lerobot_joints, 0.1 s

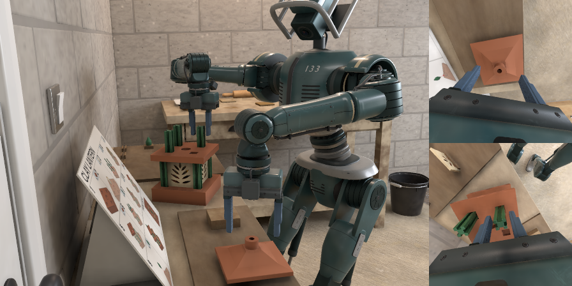R joints 96 38 -84 111 98 -98 33, 408 -126 195, 0 0 -100, -64 76 0, 38. L joints 93 41 -101 59 -83 84 -120, 589 351 104, 1 0 -100, -68 73 -1, 84. Torso joints 394. Base. Camera 1089 965 479, -54 -81 -24, -83 56 -3
{"right_j1.pos": 96.2, "right_j2.pos": 38.0, "right_j3.pos": -83.5, "right_j4.pos": 110.6, "right_j5.pos": 98.4, "right_j6.pos": -98.0, "right_j7.pos": 33.3, "right_grip.pos": 34, "left_j1.pos": 93.5, "left_j2.pos": 41.2, "left_j3.pos": -100.9, "left_j4.pos": 58.5, "left_j5.pos": -83.2, "left_j6.pos": 83.5, "left_j7.pos": -120.1, "left_grip.pos": 77, "t1.pos": 393.9, "forward.pos": 0.0, "left.pos": 0.0, "turn_left.pos": 0.0}

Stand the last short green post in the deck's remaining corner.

{"right_j1.pos": 96.7, "right_j2.pos": 38.0, "right_j3.pos": -83.1, "right_j4.pos": 110.4, "right_j5.pos": 99.0, "right_j6.pos": -98.5, "right_j7.pos": 33.3, "right_grip.pos": 34, "left_j1.pos": 93.5, "left_j2.pos": 41.2, "left_j3.pos": -100.9, "left_j4.pos": 58.6, "left_j5.pos": -83.2, "left_j6.pos": 83.5, "left_j7.pos": -120.1, "left_grip.pos": 77, "t1.pos": 394.0, "forward.pos": 0.0, "left.pos": 0.0, "turn_left.pos": 0.0}
